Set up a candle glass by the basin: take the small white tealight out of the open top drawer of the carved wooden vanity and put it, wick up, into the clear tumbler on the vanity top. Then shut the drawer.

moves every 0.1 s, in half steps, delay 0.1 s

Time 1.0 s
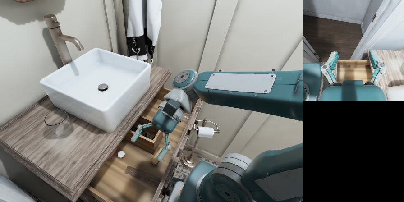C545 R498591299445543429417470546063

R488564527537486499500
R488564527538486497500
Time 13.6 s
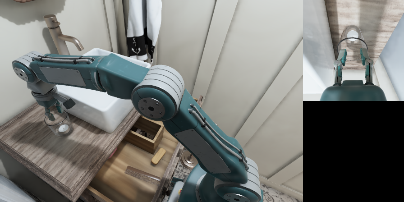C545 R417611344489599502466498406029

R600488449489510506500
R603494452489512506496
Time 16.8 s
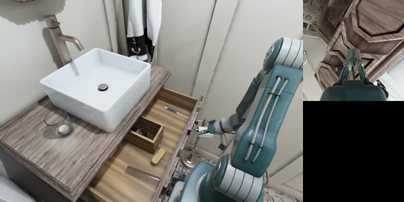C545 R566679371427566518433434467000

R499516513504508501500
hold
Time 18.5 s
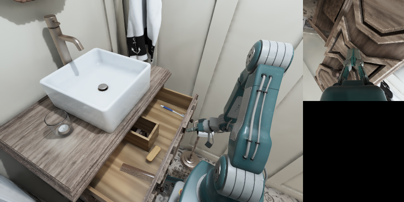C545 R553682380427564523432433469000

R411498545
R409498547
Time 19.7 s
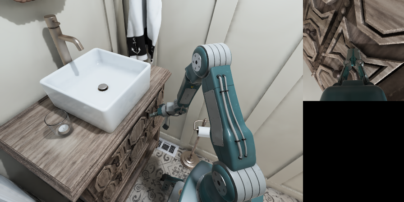C545 R503683405427564523432433469000

R485496508
R487498507
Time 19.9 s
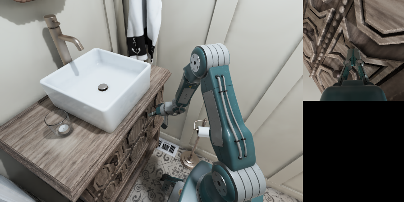C545 R501683406427564523432433469000

R489498506
R492496506
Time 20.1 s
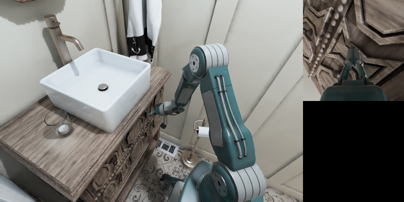C545 R500683406427564523432433469000

hold
hold
R510490495503500500510
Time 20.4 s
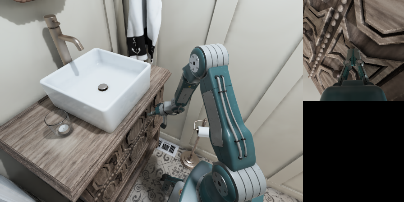C545 R500683407427564523432433469000

R531482485503500500540
R557468471500500500540
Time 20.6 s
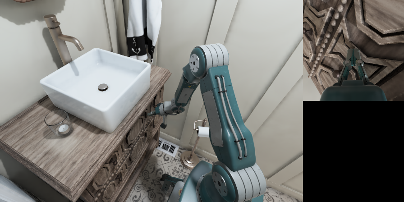C545 R501682406427564523432433469000

R571456462499500501540
R571450462500500500540
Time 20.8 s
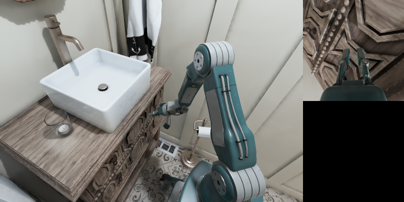C545 R506679404427564523432434469024

R563452466500500500527
R546464475
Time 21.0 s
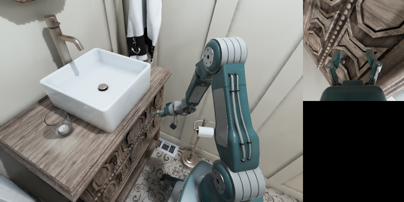C545 R514674400427564523432434469061

R531476482
R515488490
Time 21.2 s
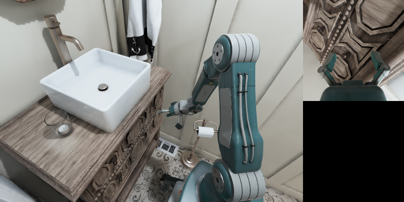C545 R518671397427564523432433469070

hold
R501496499
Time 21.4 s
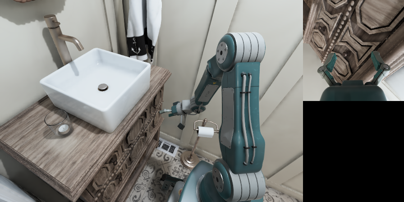C545 R521669396427564523432433469070

hold
hold
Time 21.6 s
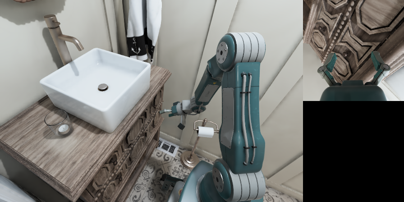C545 R521669396427564523432433469070

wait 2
R503496500
hold
R501498499
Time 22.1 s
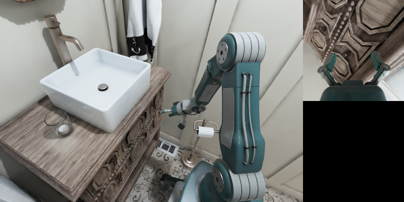C545 R521669396427564523432433469070

hold
hold
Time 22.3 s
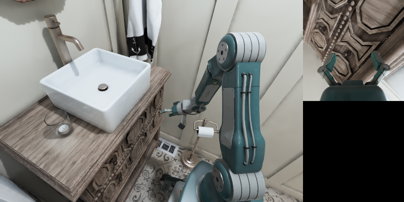C545 R521669396427564523432433469070

hold
hold
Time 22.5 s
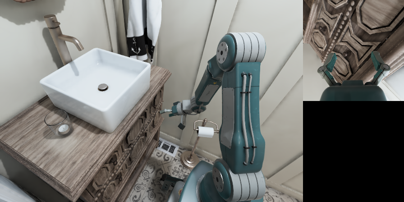C545 R521669396427564523432433469070

hold
hold
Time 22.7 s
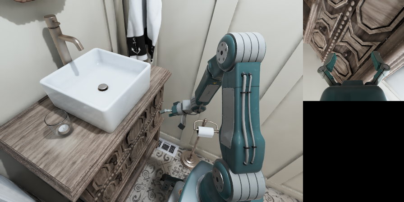C545 R521669396427564523432433469070

hold
hold
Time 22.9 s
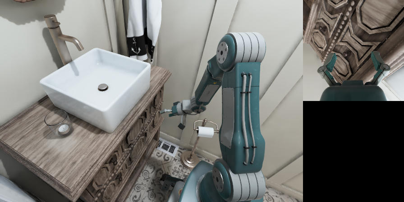C545 R521669396427564523432433469070

hold
hold
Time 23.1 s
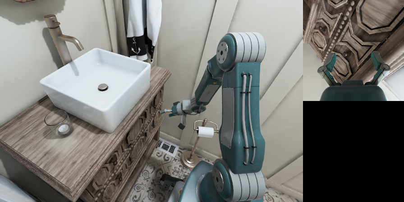C545 R521669396427564523432433469070

done
